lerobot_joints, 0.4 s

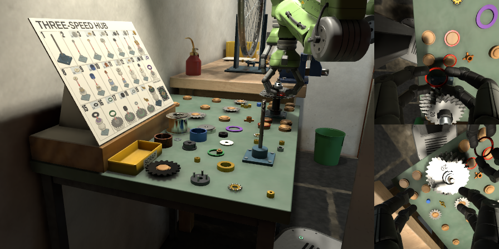R joints -38 -42 60 100 111 159 65, 285 -37 962, 0 0 -100, 12 99 0, 82, tips 18 -49 146, 18 49 146, -18 49 147, -18 -49 147. L joints -44 -43 24 127 127 138 13, 201 81 897, 0 0 -100, 93 38 0, 24, tips 18 20 131, 18 -20 130, -18 -17 130, -18 18 131. Torso joints 796. Base. Camera -244 1046 1111, 64 -71 -30, -74 -67 1
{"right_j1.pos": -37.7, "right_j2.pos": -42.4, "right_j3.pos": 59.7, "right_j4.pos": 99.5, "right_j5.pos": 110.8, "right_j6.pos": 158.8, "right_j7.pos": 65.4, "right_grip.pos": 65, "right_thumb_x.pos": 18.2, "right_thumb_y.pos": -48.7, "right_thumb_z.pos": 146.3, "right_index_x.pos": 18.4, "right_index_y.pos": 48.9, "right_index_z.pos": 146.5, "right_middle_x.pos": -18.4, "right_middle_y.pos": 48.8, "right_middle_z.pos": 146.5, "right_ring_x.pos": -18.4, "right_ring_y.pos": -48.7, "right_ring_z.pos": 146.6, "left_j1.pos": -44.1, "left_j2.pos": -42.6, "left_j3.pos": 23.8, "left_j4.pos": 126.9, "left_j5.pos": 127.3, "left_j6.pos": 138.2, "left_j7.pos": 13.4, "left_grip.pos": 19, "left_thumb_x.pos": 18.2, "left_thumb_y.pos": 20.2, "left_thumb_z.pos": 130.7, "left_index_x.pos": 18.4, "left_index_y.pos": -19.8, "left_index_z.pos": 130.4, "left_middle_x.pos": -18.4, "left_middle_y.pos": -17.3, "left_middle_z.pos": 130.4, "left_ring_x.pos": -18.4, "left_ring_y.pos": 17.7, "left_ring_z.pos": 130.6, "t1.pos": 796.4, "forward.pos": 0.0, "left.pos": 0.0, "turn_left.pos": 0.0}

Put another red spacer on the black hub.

{"right_j1.pos": -20.9, "right_j2.pos": -31.9, "right_j3.pos": 58.0, "right_j4.pos": 89.0, "right_j5.pos": 115.5, "right_j6.pos": 153.3, "right_j7.pos": 53.9, "right_grip.pos": 65, "right_thumb_x.pos": 18.2, "right_thumb_y.pos": -48.8, "right_thumb_z.pos": 146.3, "right_index_x.pos": 18.4, "right_index_y.pos": 49.7, "right_index_z.pos": 146.4, "right_middle_x.pos": -18.4, "right_middle_y.pos": 48.9, "right_middle_z.pos": 146.5, "right_ring_x.pos": -18.4, "right_ring_y.pos": -49.1, "right_ring_z.pos": 146.5, "left_j1.pos": -47.9, "left_j2.pos": -39.4, "left_j3.pos": 47.2, "left_j4.pos": 109.6, "left_j5.pos": 108.1, "left_j6.pos": 161.5, "left_j7.pos": -2.0, "left_grip.pos": 8, "left_thumb_x.pos": 18.2, "left_thumb_y.pos": 16.4, "left_thumb_z.pos": 129.2, "left_index_x.pos": 18.4, "left_index_y.pos": -14.8, "left_index_z.pos": 128.3, "left_middle_x.pos": -18.4, "left_middle_y.pos": -12.3, "left_middle_z.pos": 128.4, "left_ring_x.pos": -18.4, "left_ring_y.pos": 13.8, "left_ring_z.pos": 129.3, "t1.pos": 796.3, "forward.pos": -0.1, "left.pos": 0.0, "turn_left.pos": 0.0}
